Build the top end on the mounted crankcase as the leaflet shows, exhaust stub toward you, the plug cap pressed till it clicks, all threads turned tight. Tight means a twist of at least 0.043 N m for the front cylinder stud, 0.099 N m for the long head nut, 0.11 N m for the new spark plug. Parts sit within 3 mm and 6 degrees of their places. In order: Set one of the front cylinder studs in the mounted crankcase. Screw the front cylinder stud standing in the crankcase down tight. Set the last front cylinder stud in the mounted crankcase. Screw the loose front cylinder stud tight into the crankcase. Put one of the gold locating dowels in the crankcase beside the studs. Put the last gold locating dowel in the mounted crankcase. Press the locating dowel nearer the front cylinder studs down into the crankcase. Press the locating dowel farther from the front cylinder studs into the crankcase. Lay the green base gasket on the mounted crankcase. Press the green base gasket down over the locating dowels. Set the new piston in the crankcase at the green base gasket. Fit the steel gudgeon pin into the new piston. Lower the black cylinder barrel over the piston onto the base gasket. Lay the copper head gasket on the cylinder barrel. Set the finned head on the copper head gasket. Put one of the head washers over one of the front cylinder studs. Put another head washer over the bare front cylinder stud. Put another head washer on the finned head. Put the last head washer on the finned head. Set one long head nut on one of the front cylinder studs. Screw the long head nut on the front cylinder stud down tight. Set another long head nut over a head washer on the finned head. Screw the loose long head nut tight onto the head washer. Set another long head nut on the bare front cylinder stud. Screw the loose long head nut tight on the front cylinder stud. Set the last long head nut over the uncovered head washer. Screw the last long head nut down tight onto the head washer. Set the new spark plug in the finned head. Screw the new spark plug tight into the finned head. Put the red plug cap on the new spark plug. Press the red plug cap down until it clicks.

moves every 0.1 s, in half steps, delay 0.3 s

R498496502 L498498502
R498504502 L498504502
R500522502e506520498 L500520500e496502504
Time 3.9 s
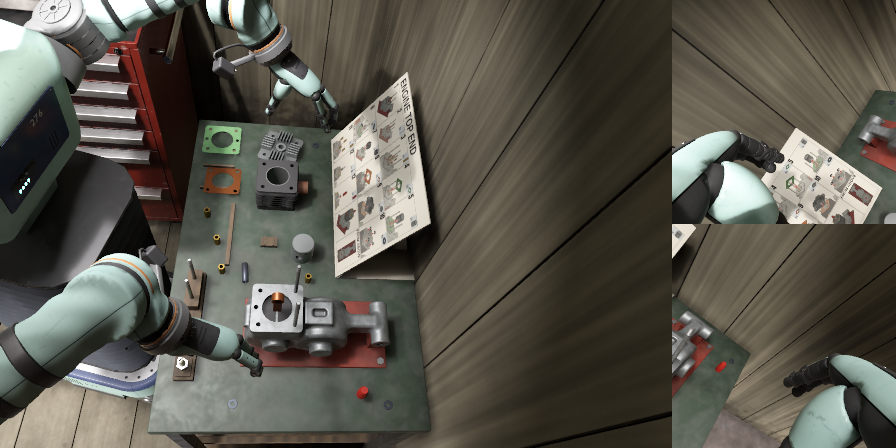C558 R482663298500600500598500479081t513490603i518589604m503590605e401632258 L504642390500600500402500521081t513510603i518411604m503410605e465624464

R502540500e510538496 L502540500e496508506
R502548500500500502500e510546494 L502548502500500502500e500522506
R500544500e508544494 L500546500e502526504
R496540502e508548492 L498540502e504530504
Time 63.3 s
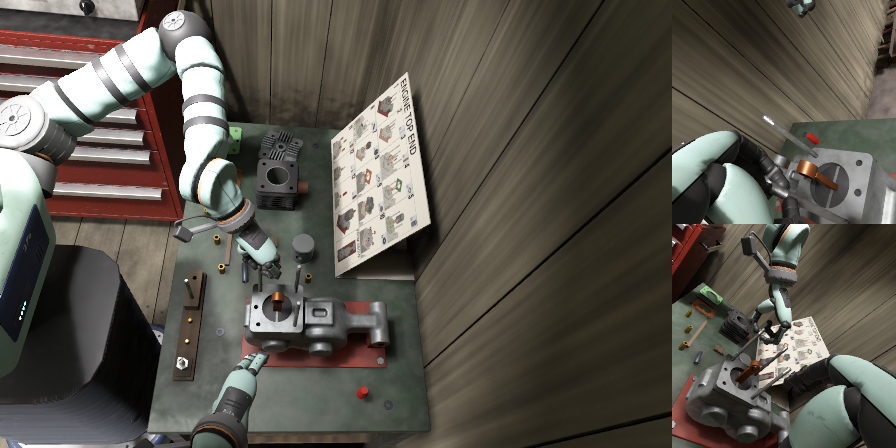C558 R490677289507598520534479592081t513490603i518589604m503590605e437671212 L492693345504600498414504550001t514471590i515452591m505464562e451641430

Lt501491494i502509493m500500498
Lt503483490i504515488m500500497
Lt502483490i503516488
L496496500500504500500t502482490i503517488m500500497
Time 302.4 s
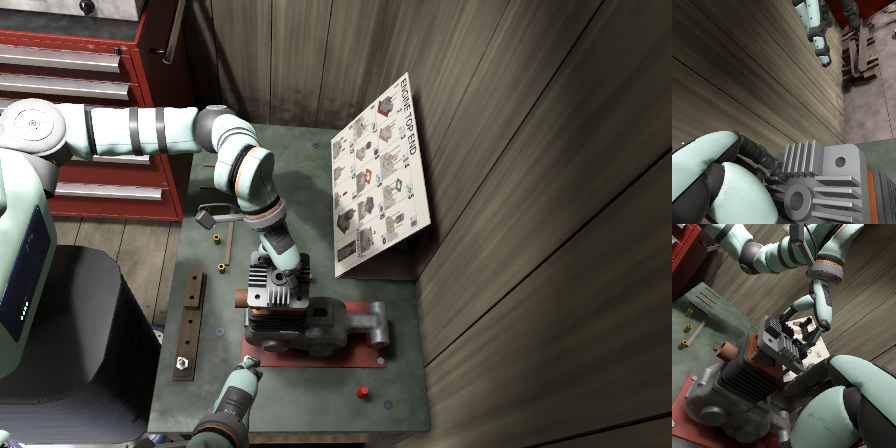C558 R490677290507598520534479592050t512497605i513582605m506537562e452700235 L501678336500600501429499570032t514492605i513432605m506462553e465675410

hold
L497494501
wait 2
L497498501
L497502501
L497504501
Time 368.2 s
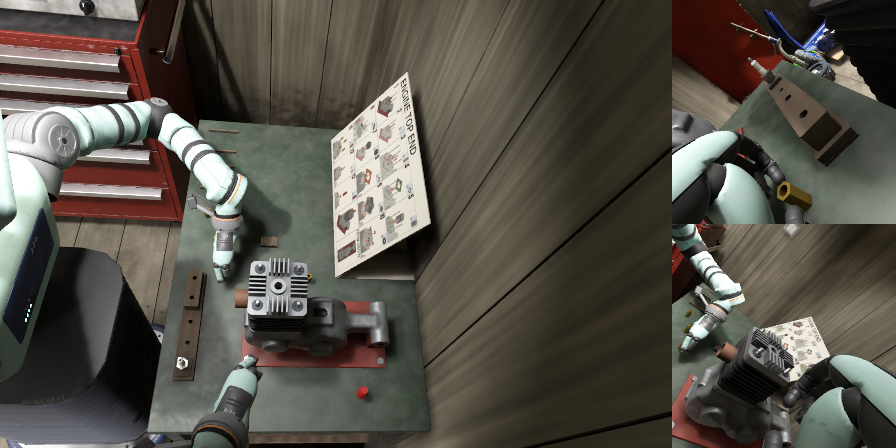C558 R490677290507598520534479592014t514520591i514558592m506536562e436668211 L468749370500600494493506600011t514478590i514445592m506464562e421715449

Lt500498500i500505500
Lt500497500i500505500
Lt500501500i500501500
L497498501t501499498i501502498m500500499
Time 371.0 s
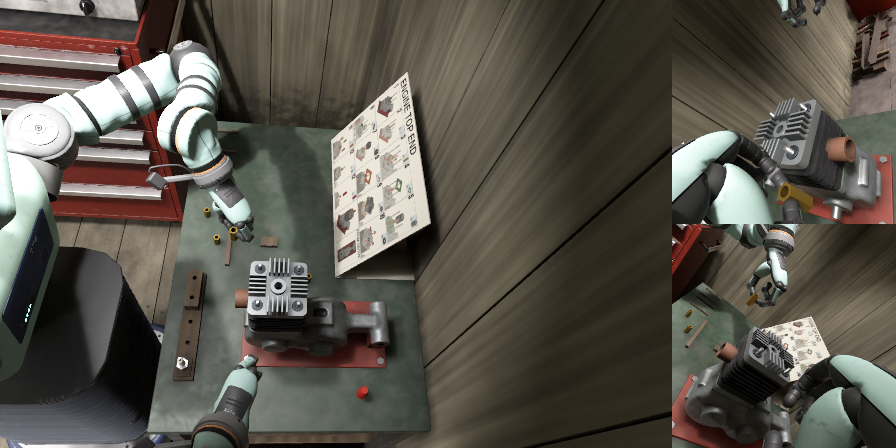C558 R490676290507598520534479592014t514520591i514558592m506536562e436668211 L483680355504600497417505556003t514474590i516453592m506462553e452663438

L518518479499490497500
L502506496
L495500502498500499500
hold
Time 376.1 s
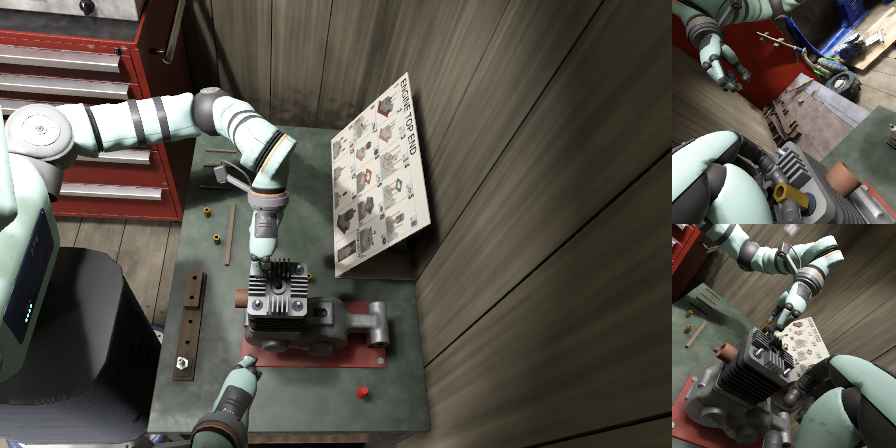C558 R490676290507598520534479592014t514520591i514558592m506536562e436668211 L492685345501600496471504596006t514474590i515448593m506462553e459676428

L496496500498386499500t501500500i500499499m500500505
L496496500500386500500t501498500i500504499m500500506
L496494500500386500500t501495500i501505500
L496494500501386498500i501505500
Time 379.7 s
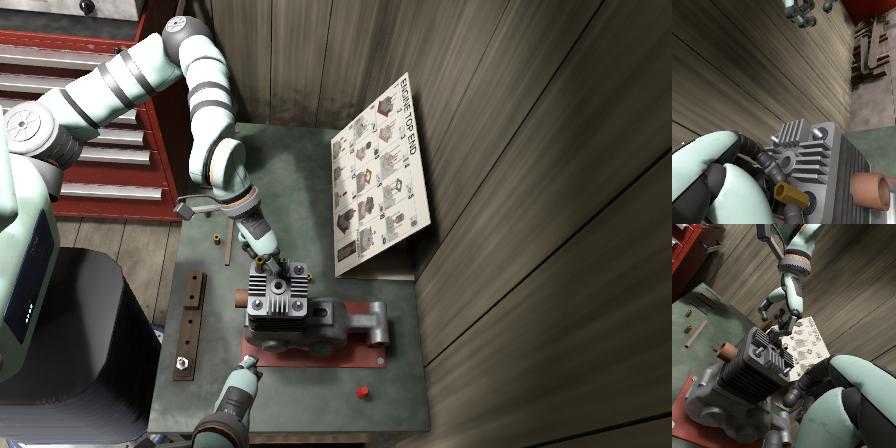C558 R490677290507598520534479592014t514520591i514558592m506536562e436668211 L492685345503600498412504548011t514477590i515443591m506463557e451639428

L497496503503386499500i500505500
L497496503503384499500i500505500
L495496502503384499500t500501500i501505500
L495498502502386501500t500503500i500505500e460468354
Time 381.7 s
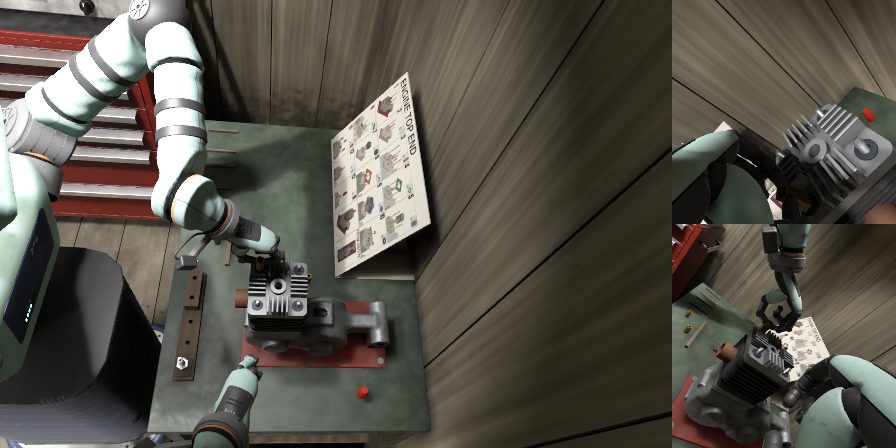C558 R491677290507598520534479592014t514520591i514558592m506536562e436668211 L492685345505600500402505517003t515473590i515451592m505463554e448628423

L497498501497612501500
L497498501497614501500
L496498500497614501500
L496498500497610501500
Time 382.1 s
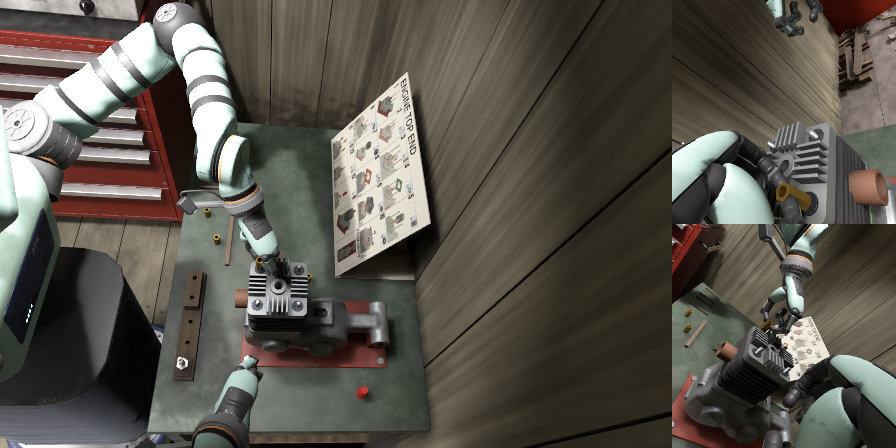C558 R491677289507598520534479592014t514520591i514558592m506536562e436668210 L492685345502600497448504586003t515472590i515451592m505462553e450645434

L496498500499602502500
L495498502499572502500t500495498i501507497e539554434
L497498503499490502500t500499499i500502499
L498500506500416500500t500501500i500499500
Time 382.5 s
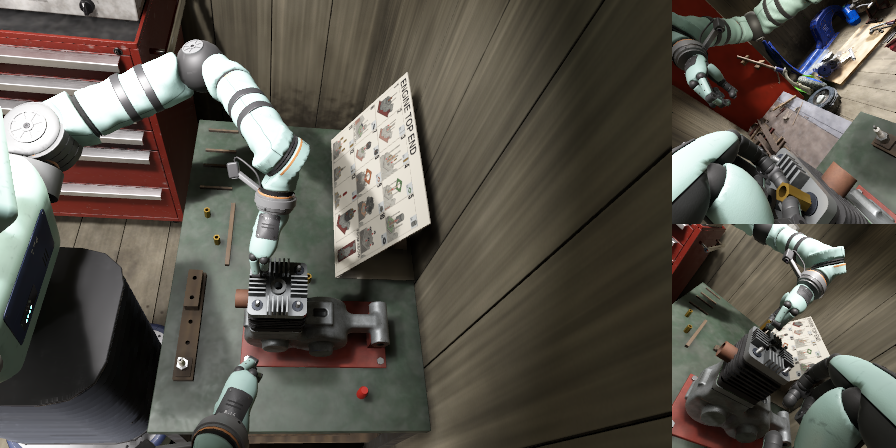C558 R491677289507598520534479592014t514520591i514558592m506536562e436668211 L492685344499600496529505596003t515472590i515451592m505462553e460657423

L497498507501388498500i500498500
L498498506498386499500t501502500i500498500e460464557
L498498504498386499500t500503500i500498499
L499498502498384499500t500505500i499495499m500501502
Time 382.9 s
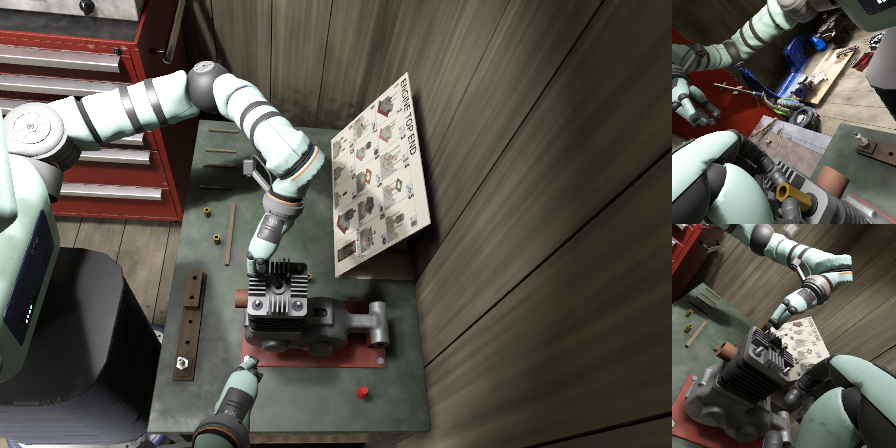C558 R490677290507598520534479592014t514520591i514558592m506536562e436668211 L492685344499600496509504599004t514473590i515449593m505462553e457659430

L497494501498384499500i499495499m500500505
L495494502498386499500i499497499m500500505
L493496501499386497500i500499500m500500505
L496496500499386497500t500496500i501505500m500501505
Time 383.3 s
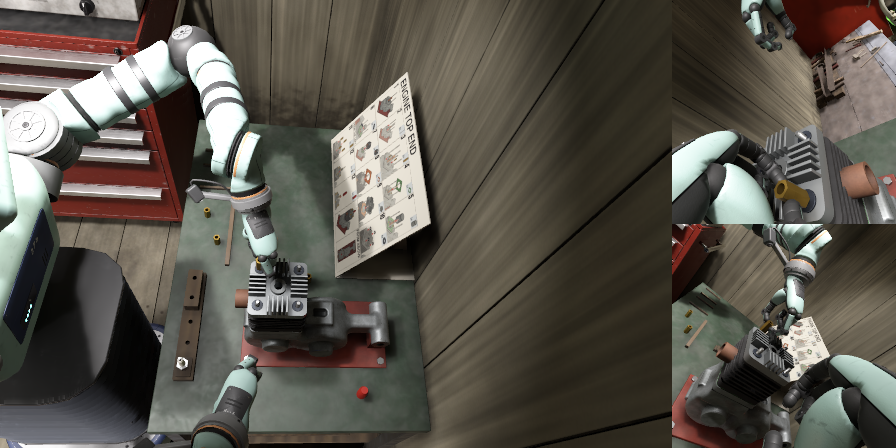C558 R491677290507598520534479592014t514520591i514558592m506536562e436668211 L492685345503600498431503572010t515476590i514445592m505463554e451645432

L496496500499384497500m500501504
L496496500501384498500i501505500
L496496500503384499500t500497500i500505500
L495496502503384499500i500505500
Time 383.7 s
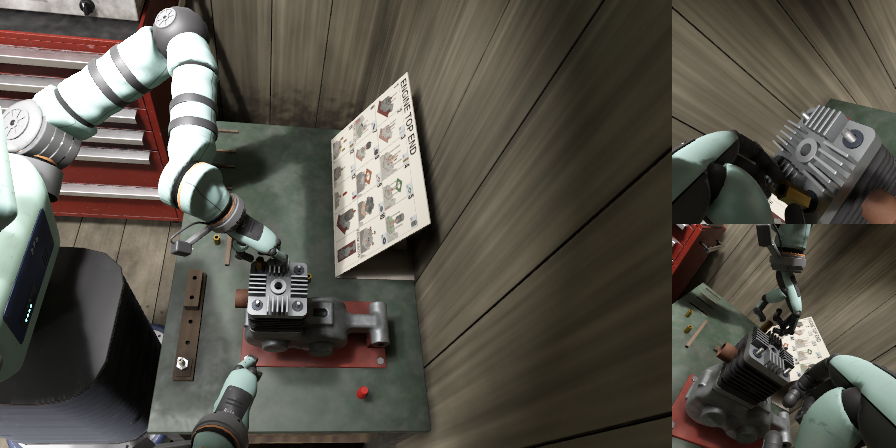C558 R490677290507598520534479592014t514520591i514558592m506536562e436668211 L492685345504600500400504495010t515476590i515445592m505463561e451627414

L495496502503386499500t499503500i500505500
L497494501501414498500t500501500i500501499e456470379
L499494502499498497500t501497498i501504497m500500499
L500494504499576497500t501492497i501507495m500500497
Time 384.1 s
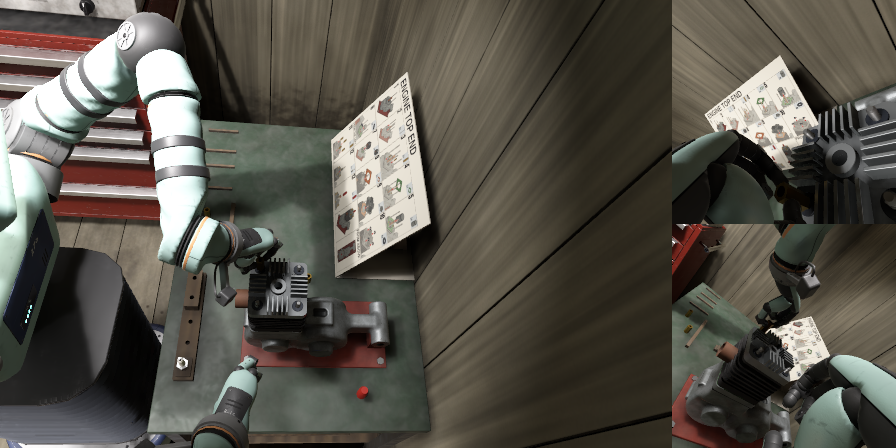C558 R490677289507598520534479592014t514520591i514558592m506536562e436668211 L491685345502600504440505420004t514474591i515450592m505464562e446615385

L499496506498608499500
L498496506498614499500t501493497i502508496m500500497
L499496502498614499500m500500497
L500498500498614499500t500492497i501509496
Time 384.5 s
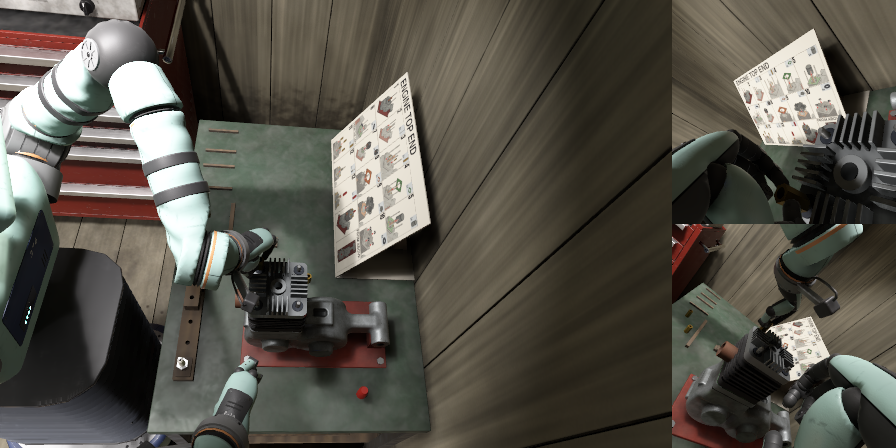C558 R490677289507598520534479592014t514520591i514558592m506536562e436668211 L492685345503600504429505429004t515474590i515451591m505464560e444613393

L498498499498614499500i501509496m500500497
L497498501500614500500
L497498501499614502500m500500497
L497498501497614501500
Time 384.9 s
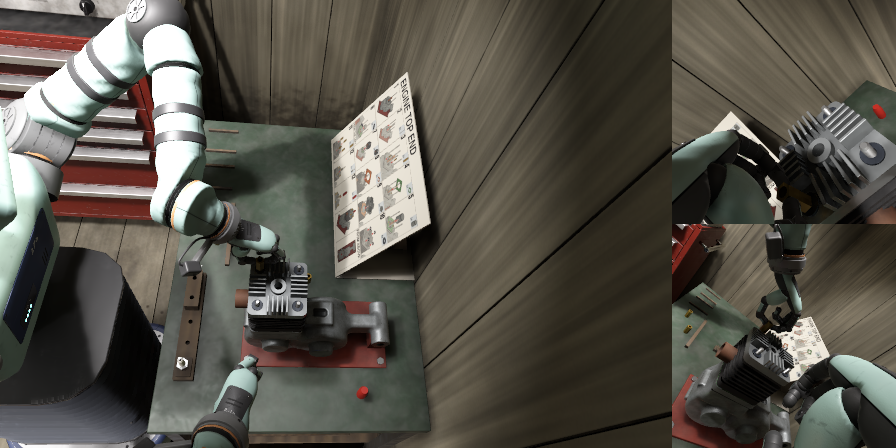C558 R490677290507598520534479592014t514520591i514558592m506536562e436668211 L492685345505600500400505508003t515473590i515451591m505464557e448627421

L497498501497614501500
L497498501498614499500i502510494m500499499
L497498501497614501500
L497498501497612503500
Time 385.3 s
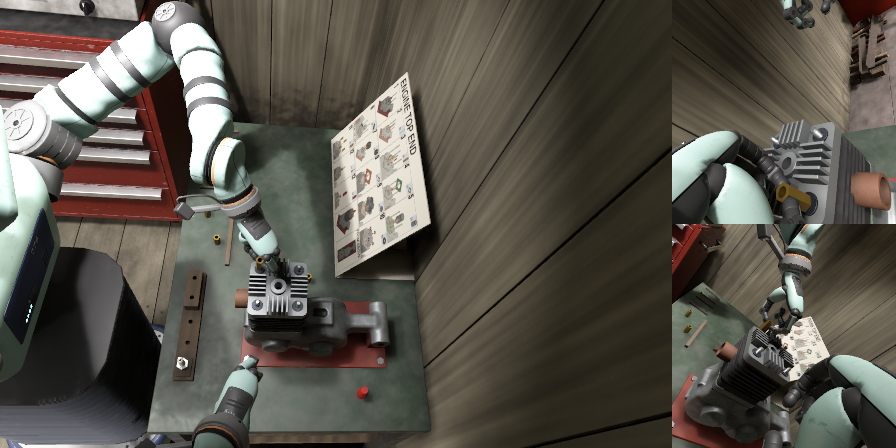C558 R491677289507598520534479592014t514520591i514558592m506536562e436668210 L492685345503600497441504581002t515472590i515451592m505464554e450644434

L496498500497606501500
L495498502497592501500t500494497i502509495e546548424
L497498503500524500500t501497499i501504498e522548470
L498498506500440500500t501500500i500499500
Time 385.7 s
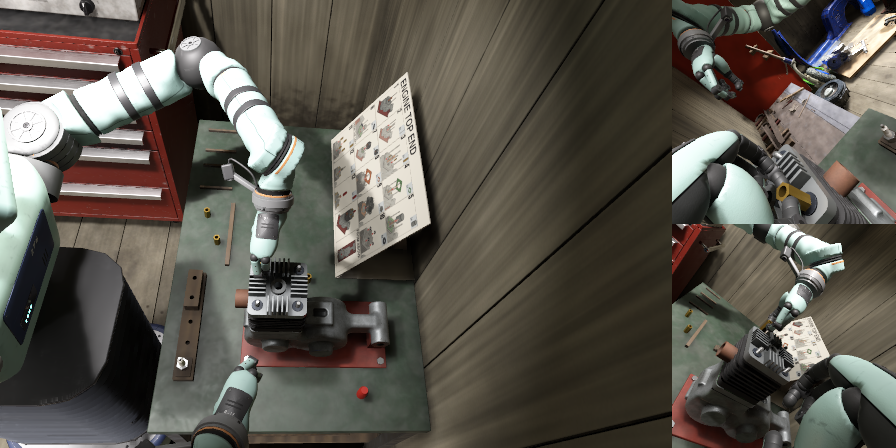C558 R490677289507598520534479592014t514520591i514558592m506536562e436668211 L492685344499600496522505597003t515472590i515451592m505463553e459657424

L497498507500396500500t500501500
L497498507500384500500t500502500i499498500
L498498504500384500500t500503500i499498500
L499496502498384499500t500505500i499496499
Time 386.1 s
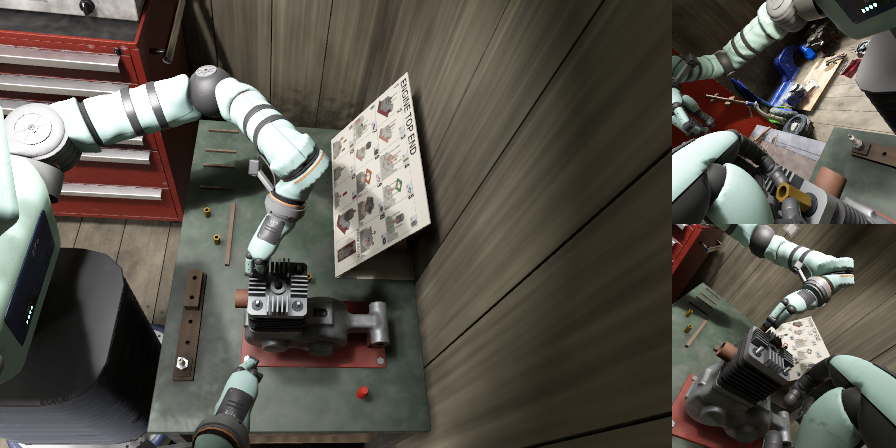C558 R490677289507598520534479592014t514520591i514558592m506536562e436668211 L492685344499600495519505598004t515472590i515449592m505463553e458661428

L499496502498384499500t500504500i500495499m500501504
L495496502498386499500i500496499m500501506
L495496502499386497500i500499500m500501507
L496496500499386497500t500499501i500502500m500500506
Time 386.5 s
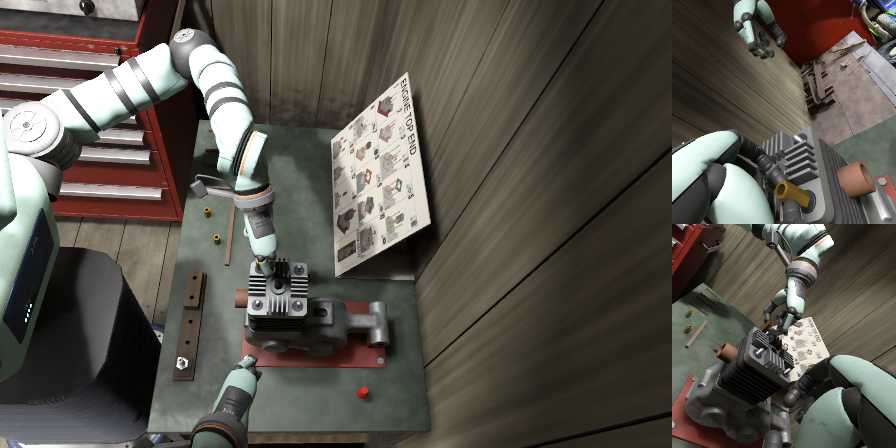C558 R490677290507598520534479592014t514520591i514558592m506536562e436668211 L492685345502600497437503578009t515476590i514446592m505463553e451647433

L496496500499384497500t500496501i500505500
L496496500501384498500i500505500
L495496502503386499500t500496500i501505500
L495496502503388499500i501505500
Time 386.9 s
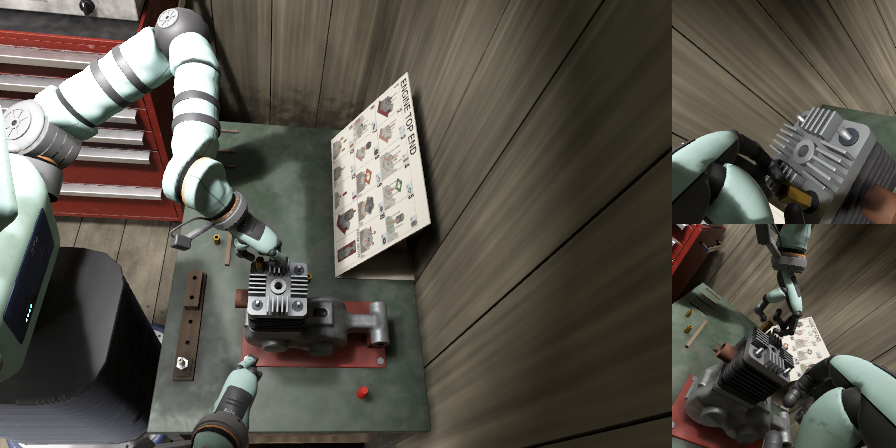C558 R490677290507598520534479592014t514520591i514558592m506536562e436668211 L492685345504600500400504503010t515477590i514444592m505464561e452629416

L497494503501422498500t500503500i501505500
L498494504499468497500i500505500
Lt500499498i500503498
Lt501494497i501505496m500500498
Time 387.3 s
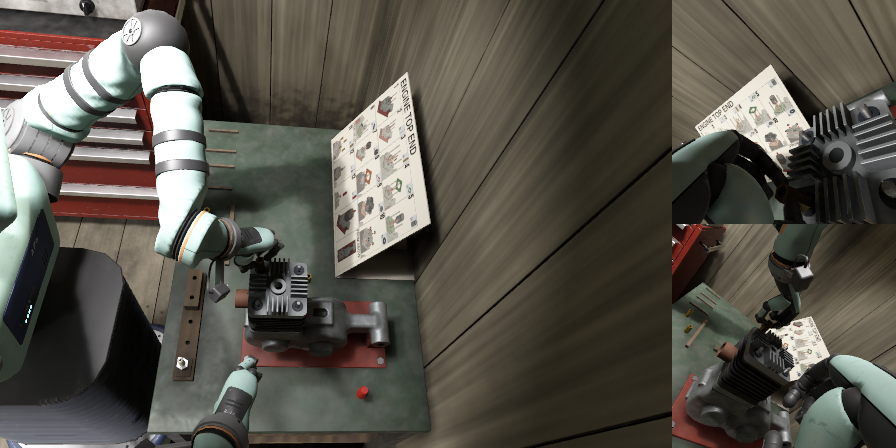C558 R490677289507598520534479592014t514520591i514558592m506536562e436668211 L491685345503600504429505429004t514474591i515449592m505464562e447616392

Lt501495498i501502497m500500497
Li500502498
L497496501t500497499i500502499m500500497
L497496501t500496499i500504499m500500497
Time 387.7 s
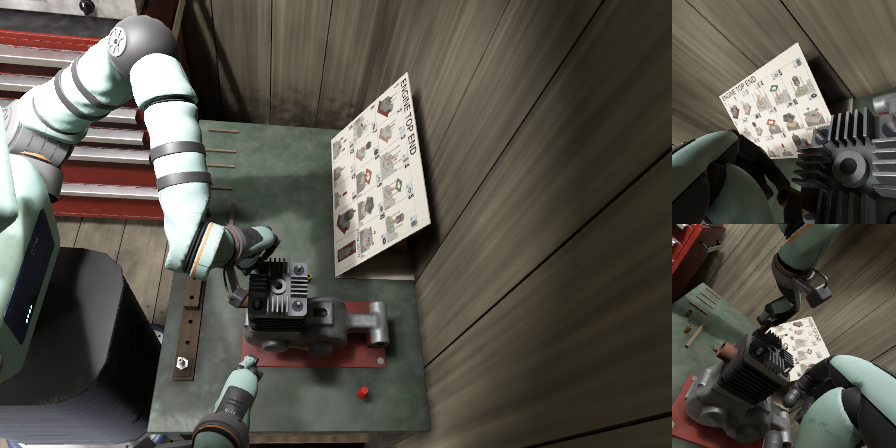C558 R490677290507598520534479592014t514520591i514558592m506536562e436668211 L492685346503600503434505425004t514475590i516452591m505464561e447616391

hold
hold
Lt501495498i501505498m500500497
hold
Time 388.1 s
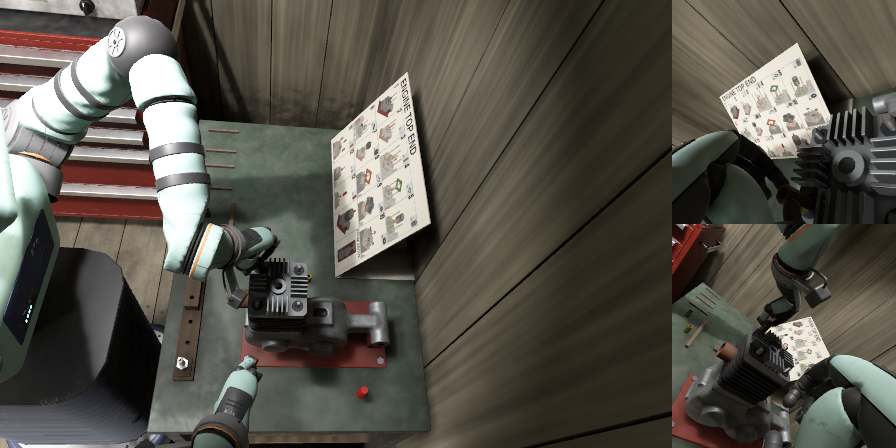C558 R490677289507598520534479592014t514520591i514558592m506536562e436668211 L492685345503600504434505425004t514474590i515451591m505464557e447616391

L496496500500482500500t501494498i501506497
L495498502502438501500m500499498e480486420
L496496500502438501500i501507497e465478404
L498494499501512498500t500492497i501507497
L499496502498584499500t501492496i502509495
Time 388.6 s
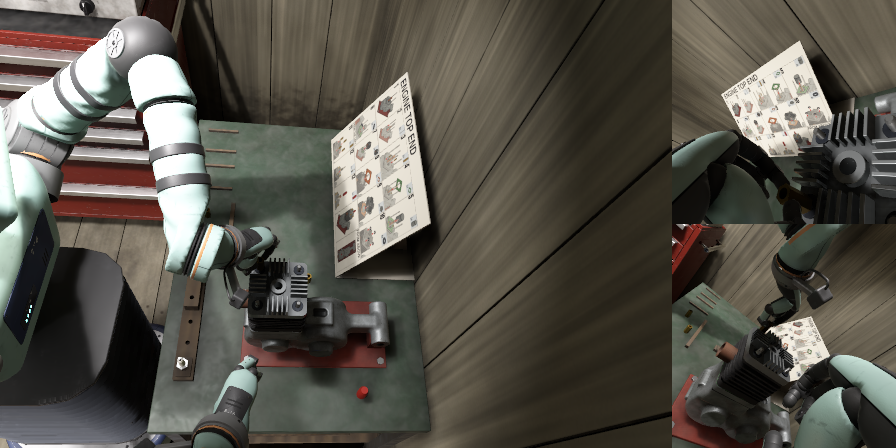C558 R490677290507598520534479592014t514520591i514558592m506536562e436668211 L491685346502600504444505417003t515474590i515452592m505464554e444614383

L500498504498612499500t501492496i502511494
L500498504498616499500
L499498502500616500500
L498496499498616499500
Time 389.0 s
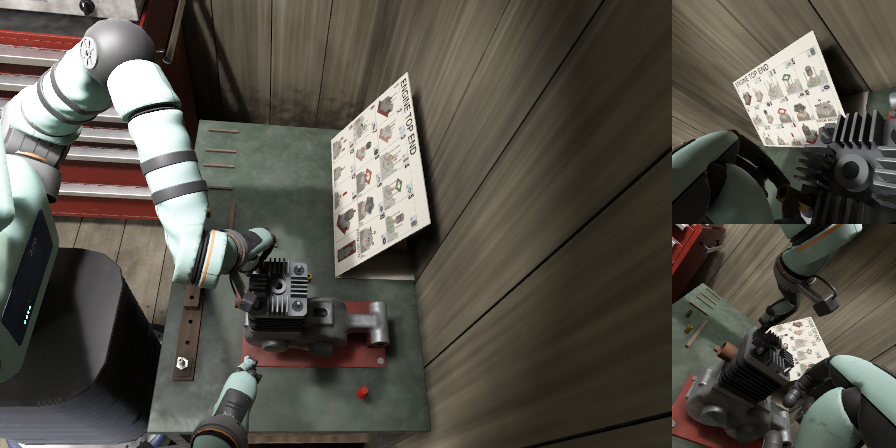C558 R490677289507598520534479592014t514520591i514558592m506536562e436668211 L491685345503600504428505431003t515472590i515451592m505463553e444613393

L498496499498614499500
L497496501498614499500
L497496501498616499500
L497496501499616497500
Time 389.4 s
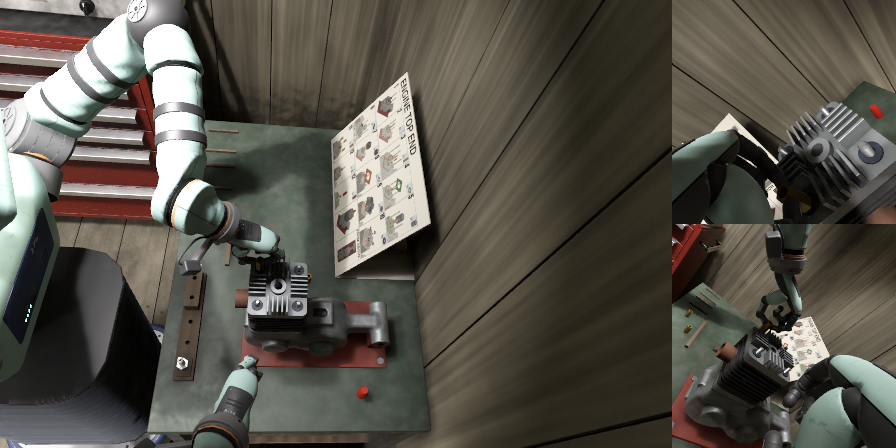C558 R491677290507598520534479592014t514520591i514558592m506536562e436668211 L492685345504600500401504510003t515473590i515451593m505463553e448627421

L497496501499614497500
L497496501498614499500
L497496503498614499500
L495496502498610499500
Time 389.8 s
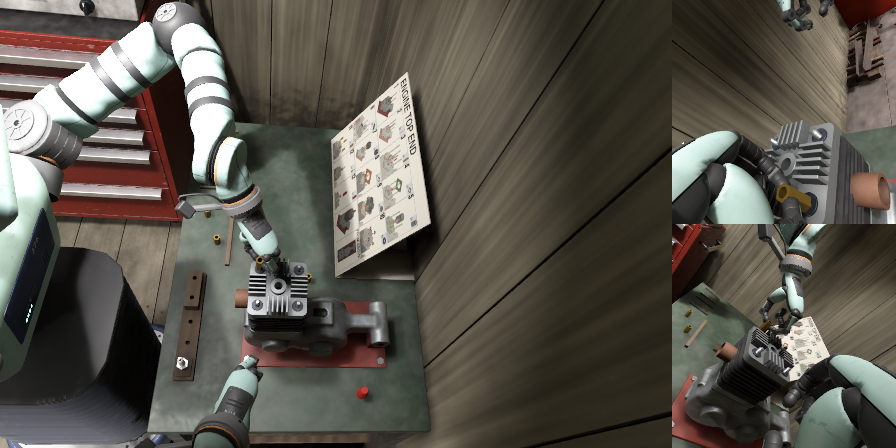C558 R491677290507598520534479592014t514520591i514558592m506536562e436668210 L492685345502600497443504582003t515472590i515451593m505463553e450644433

L495496502497598501500
L495496502497588501500t500493497i502511493e542540429
L497496503498532499500t500497499i501505497e524548465
L498498506501450498500t501500500i500499500
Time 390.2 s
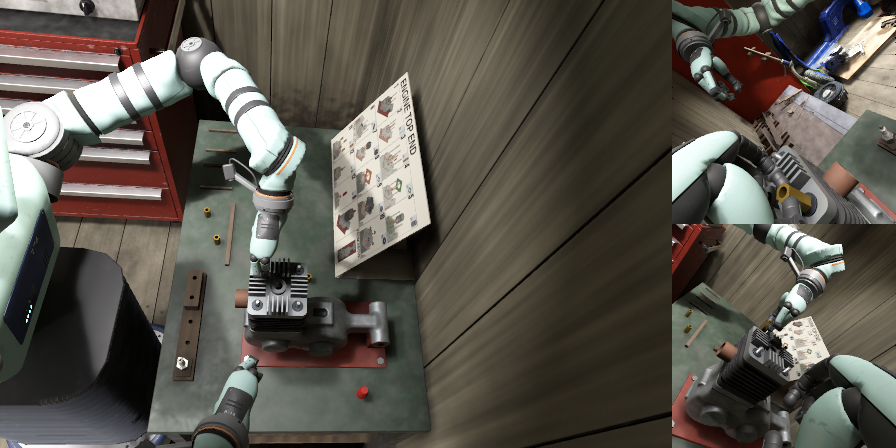C558 R491677289507598520534479592014t514520591i514558592m506536562e436668210 L492685344499600496522504597003t515472590i515451593m505463553e459657424

L497498507503402499500t500501500
L497496507500388500500t500502500i500498500
L498496506498384499500t500503500i500498500
L500498504499384497500t500504500i500498500
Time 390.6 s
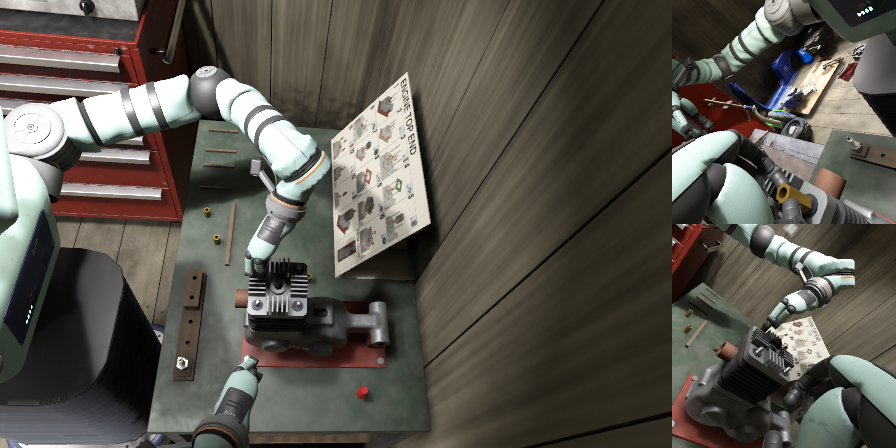C558 R490677289507598520534479592014t514520591i514558592m506536562e436668211 L492685344499600496522504597004t515473590i515450593m505463553e459661428

L499498502498386499500t500505500i499494499m500501504
L497496503498386499500t500502500i499494498m500501506
L495494502499384497500i500497498m500501507
L496494500499386497500i500502499m500500506
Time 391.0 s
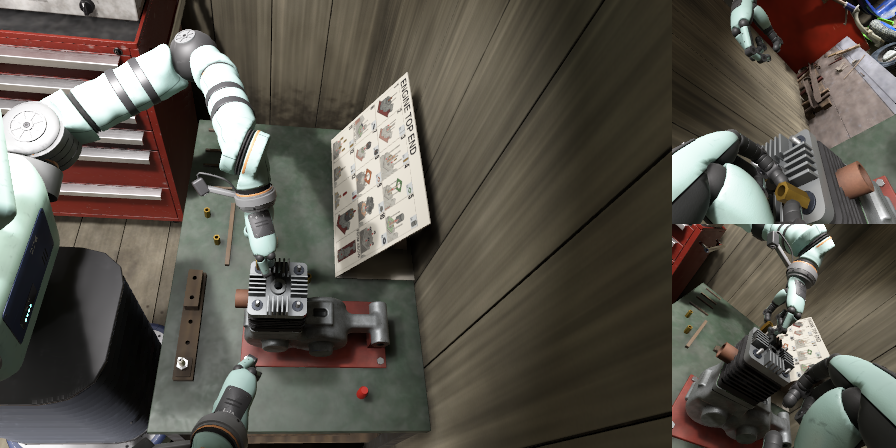C558 R490677290507598520534479592014t514520591i514558592m506536562e436668211 L492685345502600497441504580009t515476590i515447593m505463553e451648434

L496496500501386498500t500495500i501505500
L496496500501384498500
L495496502501384498500i501505500
L497496503503386499500i500505500
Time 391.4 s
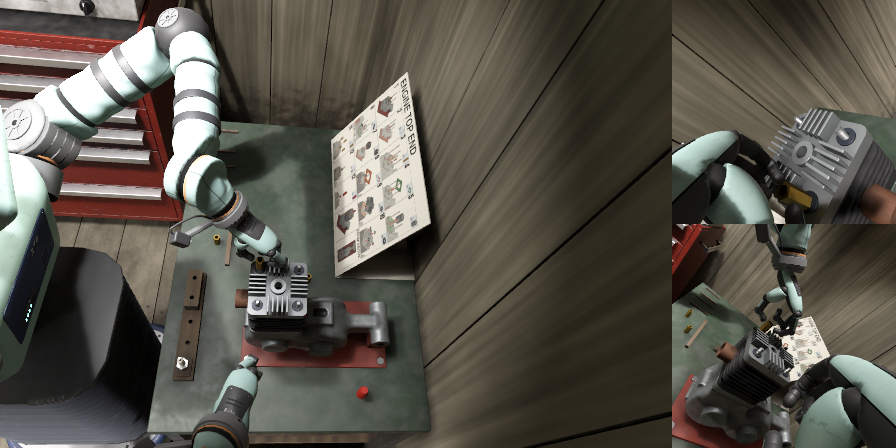C558 R490677290507598520534479592014t514520591i514558592m506536562e436668211 L492685345504600499400504507011t515477590i514444591m505464561e452630417

L497496503503386499500t500504500i500505500
L495496502503386499500i500505500e458466355
L497494503501444498500t500499499i500502499e460472411
L499492502499536497500t501494498i501504497m500500498
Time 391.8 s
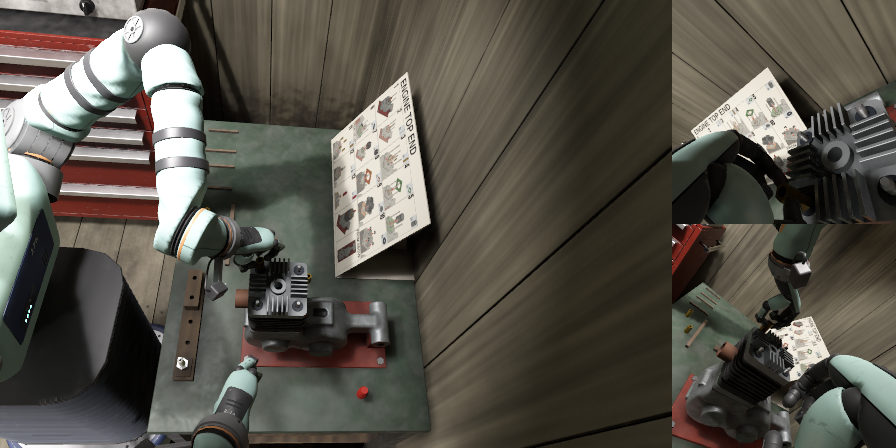C558 R490677289507598520534479592014t514520591i514558592m506536562e436668211 L491685345502600503430504429005t514474591i515449592m505464562e447616389

L498496506498596499500t501490496i502508494m500500497
L499496506498612499500
L498496504498614499500t501492497i502509496m500500497
L500496500498614499500m500500497
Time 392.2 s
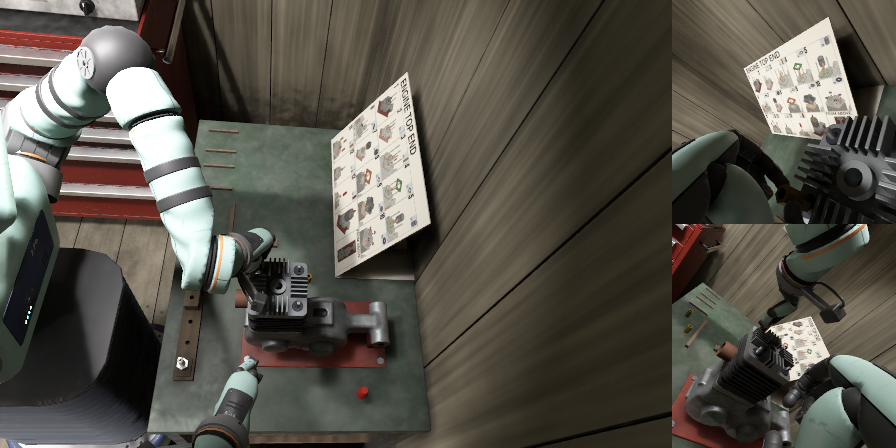C558 R490677289507598520534479592014t514520591i514558592m506536562e436668211 L491685345502600504439505421004t515474590i515450592m505464561e443612389

L498496499498614499500t500492497
L497498501498614499500t500491496i500510495m500500497
L497498501500614500500i500510495
L497498501500612500500
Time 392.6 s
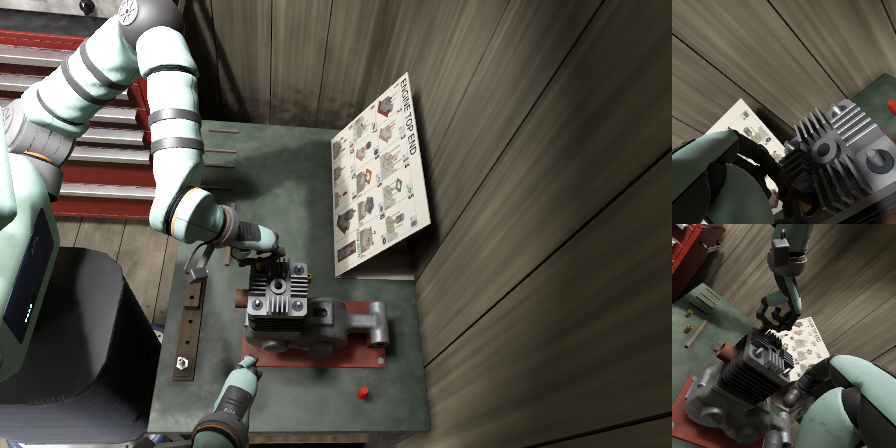C558 R490677290507598520534479592014t514520591i514558592m506536562e436668211 L492685345504600500400504495002t515473590i517451592m505464557e447624417

L497498501497612501500m500500498
L499498502497614501500
L499498502497614501500
L497498501497614501500
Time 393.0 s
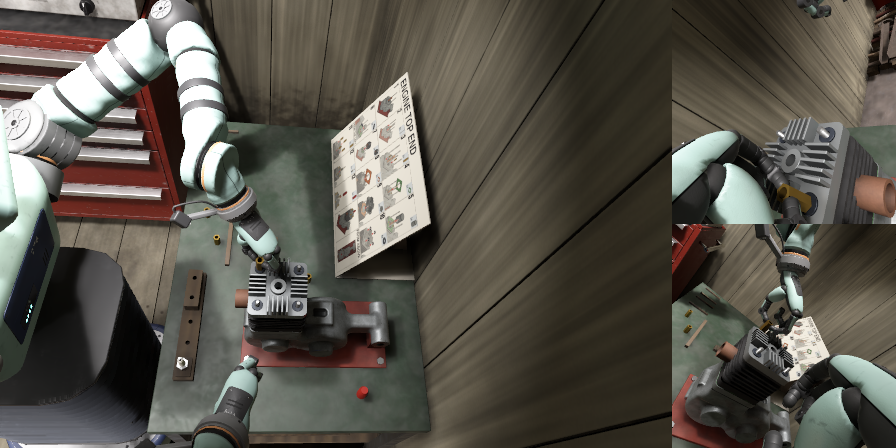C558 R490677289507598520534479592014t514520591i514558592m506536562e436668210 L492685345503600498431504573002t515472590i515451592m505464555e449641433

L496498500497606501500i502511494m500499499
L495498502497594501500
L495498502499580502500t500494497i502509495e542544429
L497498503501514503500t500497499i501504498e520548474
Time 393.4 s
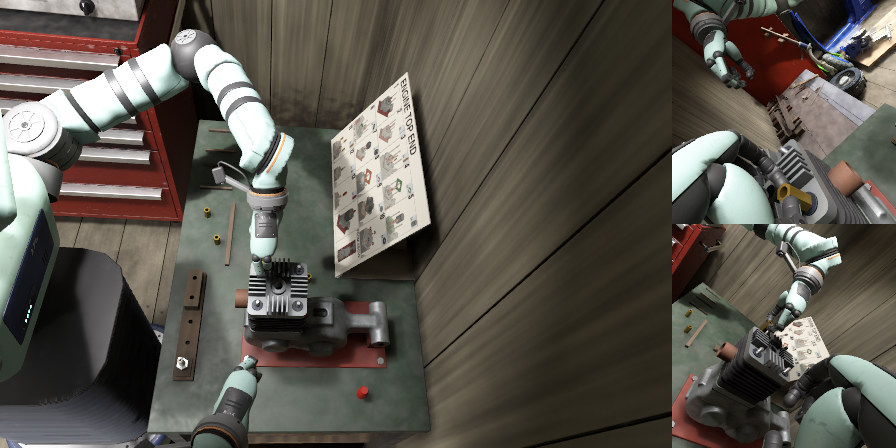C558 R490677289507598520534479592014t514520591i514558592m506536562e436668211 L492685344500600496510504599002t515472590i515450593m505463553e458655427

L498498506502436501500t501500500i500499500m500501501
L497498507500396500500t501501500
L498498506498386499500t501502500i500498500
L498498504498384499500t500503500i500499499
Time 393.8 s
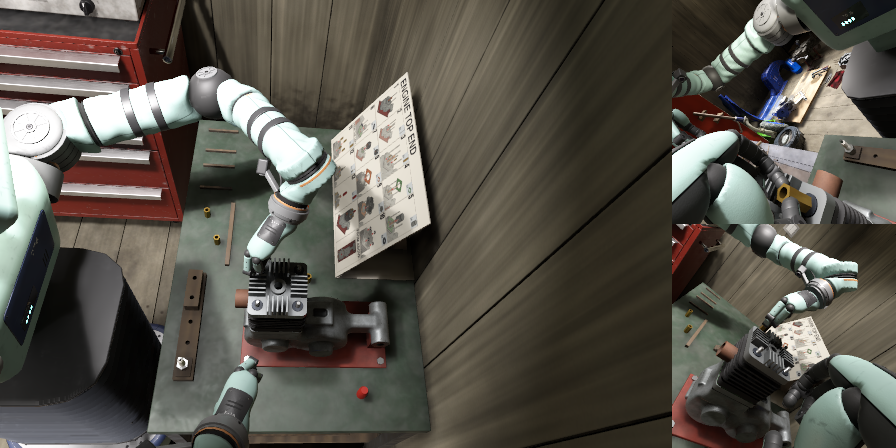C558 R491677289507598520534479592014t514520591i514558592m506536562e436668211 L492685344498600496537505593003t515472590i515450593m505463553e461662424

L499498502498384499500t499505500i499496499
L497498501497386501500i499495498m500500504
L495496502497386501500m500500505
L495496502498384499500i500499499m500500507
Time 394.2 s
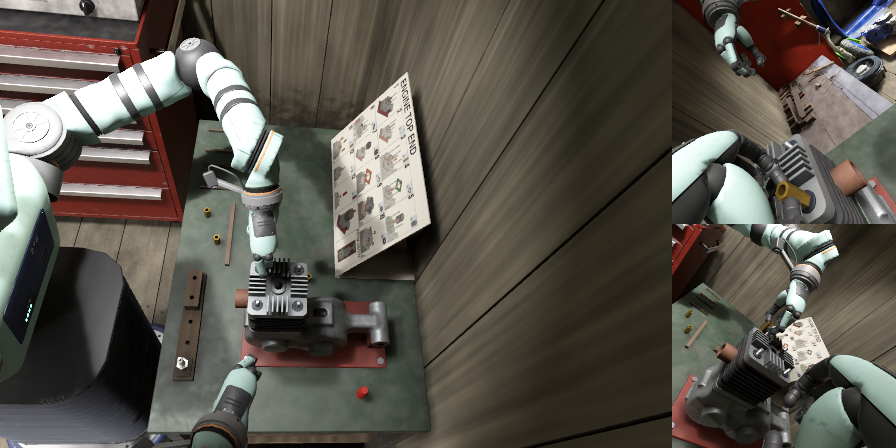C558 R490676290507598520534479592014t514520591i514558592m506536562e436668211 L492685345502600497455504589006t515474590i515447593m505464554e452651434

L496494500499388497500m500500505
L496494500502424496500m500500504
L497496501501468498500
hold
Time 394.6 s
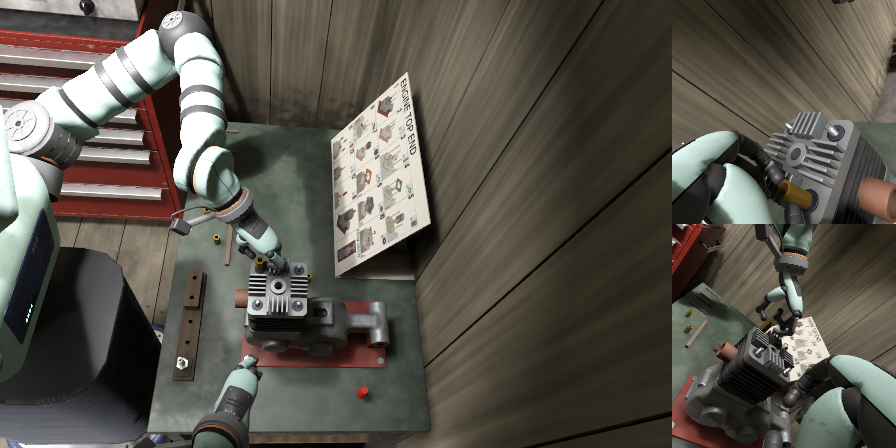C558 R490677290507598520534479592014t514520591i514558592m506536562e436668211 L492685346504600498403504524011t514477590i514443591m505464559e452634423

hold
hold
hold
L494500498500454500500t500496500i500504500
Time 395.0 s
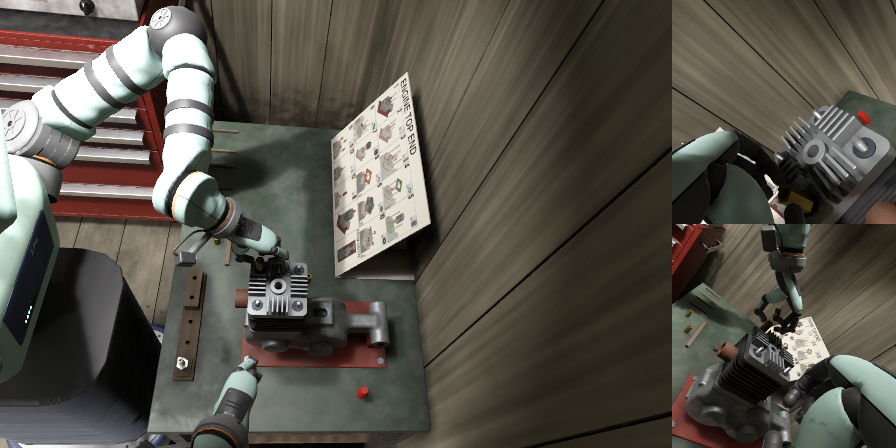C558 R490677289507598520534479592014t514520591i514558592m506536562e436668211 L492685346505600500400505500011t514477590i514443591m505464562e451631419

L493502497500404500500
L493500495502388501500i500505500
L494496498503386499500t500497500i500505500
L496496500503384499500i500505500e464456356
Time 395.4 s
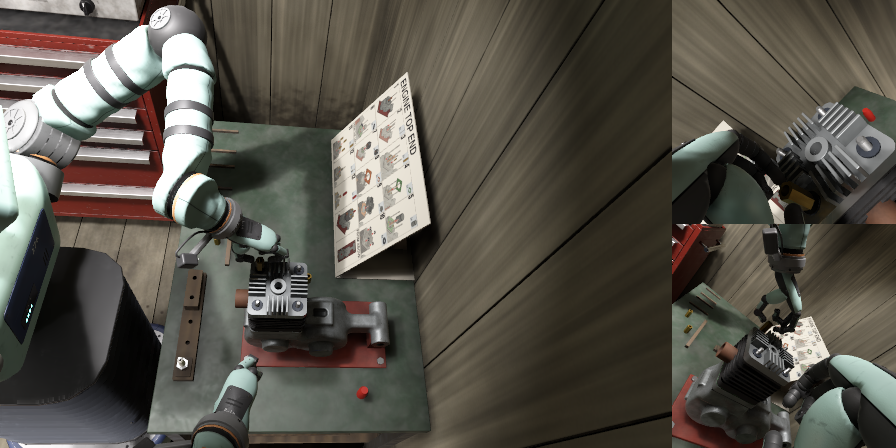C558 R490676290507598520534479592014t514520591i514558592m506536562e436668211 L492686346504600501403504477009t514476590i514445591m505464562e451624408

L497496503501400498500i500501500e455468363
L498494504499482497500t500501500i500502499e470478452
L498494504498568499500t501497498i501505497m500500498
L499496506500606500500t501494496i502509495m500500497
